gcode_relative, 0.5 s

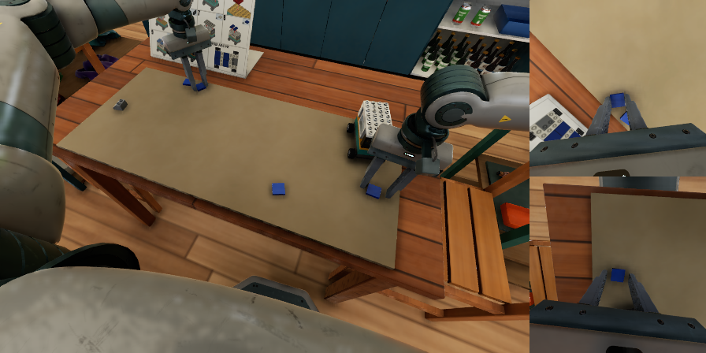R 465 -168 37, 0 0 -100, 19 98 0, 50. L 734 427 26, 0 -1 -100, -79 62 0, 31. Base. Camera 123 20 512, 52 15 -84, 27 -96 0

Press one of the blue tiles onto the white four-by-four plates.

T2 G91 G1 X-5.1 Y-32.8 Z32.8 A0.2 B0.1 C-2.8 S0.4
